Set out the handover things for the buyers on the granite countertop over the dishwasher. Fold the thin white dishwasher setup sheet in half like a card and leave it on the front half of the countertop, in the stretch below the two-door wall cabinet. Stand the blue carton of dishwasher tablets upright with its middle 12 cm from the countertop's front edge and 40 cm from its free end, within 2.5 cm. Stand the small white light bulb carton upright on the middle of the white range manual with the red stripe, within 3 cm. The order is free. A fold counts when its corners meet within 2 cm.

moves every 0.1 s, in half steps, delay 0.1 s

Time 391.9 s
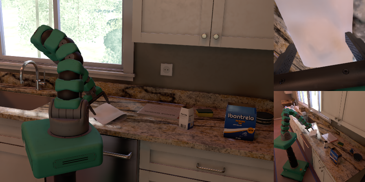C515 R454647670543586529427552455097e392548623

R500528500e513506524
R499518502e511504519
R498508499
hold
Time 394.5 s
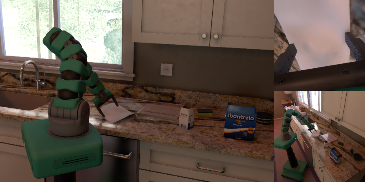C515 R467651678542586528427550454097e406550633

R501504503500498513460e556462522
R497502501498498519484e569460522
R497500501497498521500
R497500501497498521500
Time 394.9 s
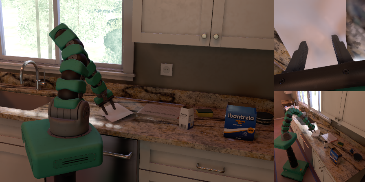C515 R466652678532591527422541453048e420542638

R496500498498496523500
R498502499498496523500
R498502499496498522500
R494500499496498522500
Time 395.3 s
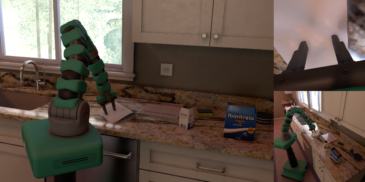C515 R465653678516595526417527451048e434538640

R496500498498498523500
R497502496497498525500
R495502496496496522500
R496500498496496522500
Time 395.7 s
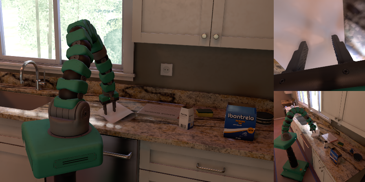C515 R464654678501597524415513449048e443537640

R496504498498498519500
R500512500500500513500
R498516499500500509500
R498518499
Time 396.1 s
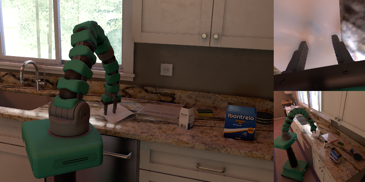C515 R463656678487597522415501447048e454539642

R498512499e515510505
Re510504503
hold
hold
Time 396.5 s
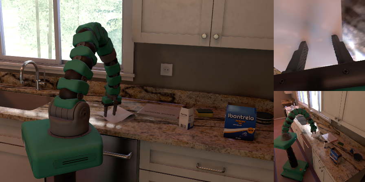C515 R463658678486596522415499447048e456540642

hold
R512502488501494498500
R527502475499490497500
R544504464498484499500
R554504457500480500500
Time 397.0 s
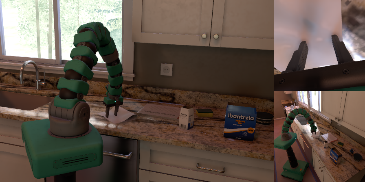C515 R468658673484597521419499441048e462539640

R562504450501478498500e575500474
R561504452499476497500e572502475
R562504454499476497500
R565506458499476497500
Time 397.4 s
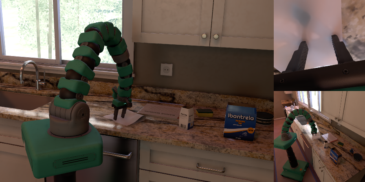C515 R479658664481596519429500430048e473539635

R567506461499476497500
R570506465499476497500
R571506468499478497500
R572506470499478497500
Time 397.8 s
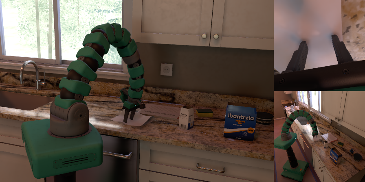C515 R495658656478596515443499418048e489540630

R576504476499478497500
R574504480501480498500
R574504480501482498500
R570504483501484498500
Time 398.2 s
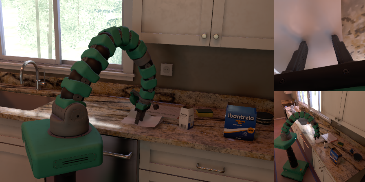C515 R509658652476596512455499411048e497542627

R557504487501486498500
R542504491501490498500
R521504497
hold
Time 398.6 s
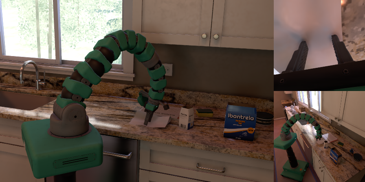C515 R520658650475596509463499407048e507545624

R501504498
hold
hold
R500498500504500495500
R503492499511500492500
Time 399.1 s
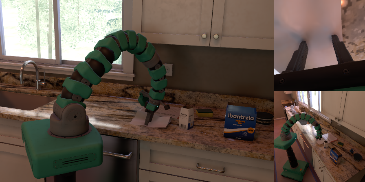C515 R520658650476596510463500407048e507544623

R501484498515500487500
R502476501518500486500
R498476499514500489500
R502482501511502492500
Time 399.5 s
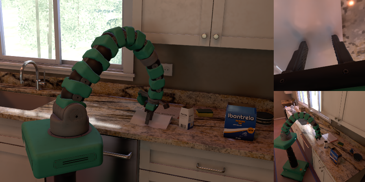C515 R520655649483596521463514408048e505539618

hold
R499494497501500498500
R498496499
hold
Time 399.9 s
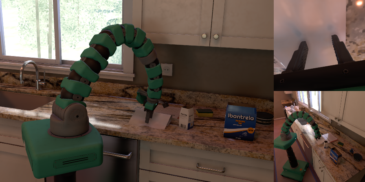C515 R521653650486596525463518409048e505537616

hold
R503494499504500495540
R504490497511500492540
R504484495517502488540
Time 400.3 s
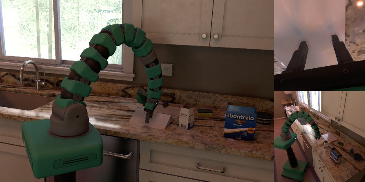C515 R521653650488596527464521409057e506536614

R508480497521502484527
R507480495521502484500
R509478495522502482500
R505480494521502484500
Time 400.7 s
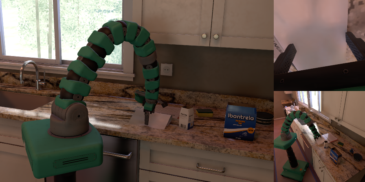C515 R522649649499591542466539415099e511535596

R503482495520502485500
R503488495517502488500
R500498496513500491500
R501504498507500495500e515542450
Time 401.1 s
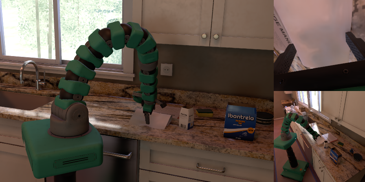C515 R523646649508583555470555422099e516543577

hold
hold
R500498500501500498500
hold
